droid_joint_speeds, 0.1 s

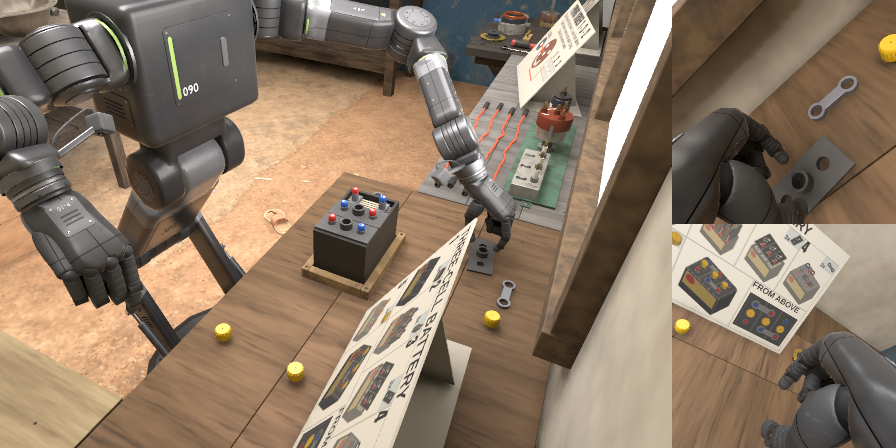R joints 127 106 -113 135 -108 73 -148, 324 -394 237, 0 0 -100, 100 0 0, 20, tips 15 22 124, 15 72 126, 6 44 74, -10 41 66, -21 39 59. L joints 80 41 -103 84 47 -48 67, 586 224 44, -1 0 -100, -100 -4 1, 23, tips 15 -20 124, 15 -73 126, 7 -44 74, -10 -40 66, -22 -39 59. Torso joints 343. Base. Camera 780 -587 671, -46 65 -61, 81 58 2

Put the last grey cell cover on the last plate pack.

[0.00, 0.00, 0.00, 0.00, 0.00, 0.00, 0.00, 0.79, 0.000, 0.000, 0.000, 0.000, 0.000, 0.000, 0.000, 0.000, 0.000, 0.000, 0.000, 0.000, 0.000, 0.000, 0.000, -0.10, -0.06, 0.00, -0.11, -0.07, 0.07, 0.02, 0.76, 0.000, 0.000, 0.000, 0.000, 0.000, 0.000, 0.000, 0.000, 0.000, 0.000, 0.000, 0.000, 0.000, 0.000, 0.000, 0.000, 0.000, 0.000, 0.00]
